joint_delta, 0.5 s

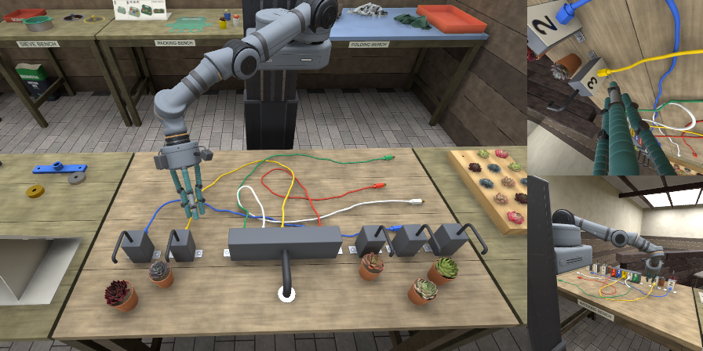R joints -48 103 98 18 -120 -69 -164, 622 -249 90, 57 16 -81, -77 -24 -59, 28. Torso joints 913. Base. Camera 1082 -66 719, -69 2 -72, 3 100 0

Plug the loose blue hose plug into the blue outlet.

R331566488525507460457500 B500500500
